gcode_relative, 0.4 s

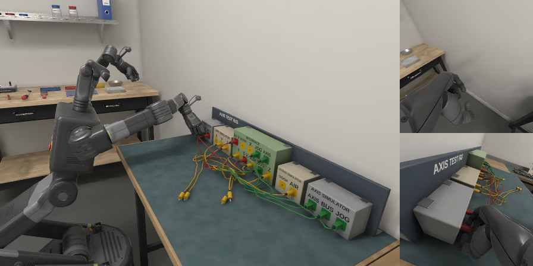R 679 -73 23, 36 -1 -93, -3 -100 0, 9, tips 18 30 107, 18 64 108, 6 43 74, -10 40 66, -21 39 60. L 437 317 270, 40 -27 -88, -56 -83 0, 14, tips 17 -27 107, 18 -67 108, 6 -44 74, -10 -40 66, -22 -39 59. Base. Camera 62 -1240 531, 43 83 -35, 89 -45 2

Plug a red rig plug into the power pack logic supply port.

T1 G91 G1 X0.0 Y0.0 Z0.0 A0.0 B0.0 C0.0 S1.7
T1 M100 (thumb) 0.0 4.4 0.1
T1 M100 (index) 0.0 0.9 0.2
T2 G91 G1 X0.0 Y0.0 Z0.0 A0.0 B0.0 C0.0 S13.7
